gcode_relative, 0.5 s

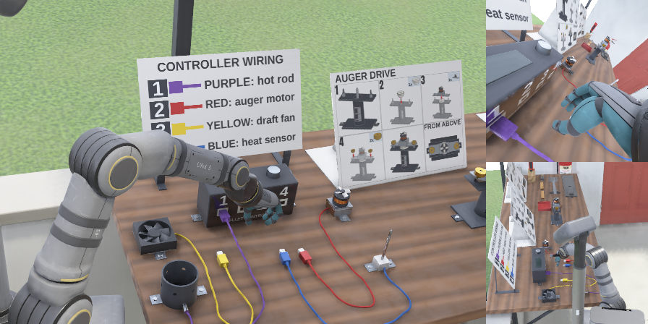R 466 327 73, -4 20 -98, 98 19 0, 28, tips 13 19 104, 18 59 105, 3 60 105. Base. Camera 166 -710 976, 19 80 -57, 98 -15 11

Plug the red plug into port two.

G91 G1 X83.4 Y-49.4 Z-19.8 A0.1 B0.1 C2.5 S28.3
